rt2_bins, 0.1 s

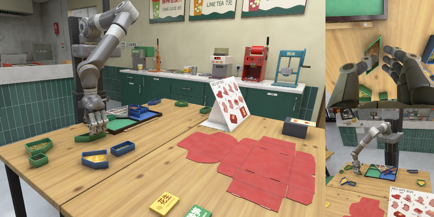R 564 -161 58, 6 2 -100, 97 25 6, 16, tips 0 -21 176, 30 18 178, 0 19 178, -30 18 178. Base. Camera 1525 -423 448, -79 55 -28, 56 83 2

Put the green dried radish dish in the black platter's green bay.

0 128 128 124 128 128 128 228 128 128 128 128 128 128 128 128 128 128 128 128 128 128 128
